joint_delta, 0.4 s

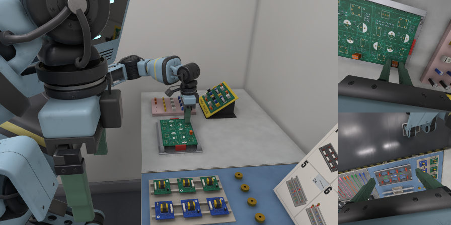R joints 47 128 30 102 140 -114 31, 317 -385 347, 0 0 -100, 0 100 0, 110. L joints 133 49 -88 95 -86 96 -134, 564 288 46, 1 0 -100, 0 100 0, 21. Torso joints 255. Base. Camera 392 -643 570, 9 88 -47, 100 -10 1

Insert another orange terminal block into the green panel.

R500500500500500500500500 L520513513504515528493500 B500500500
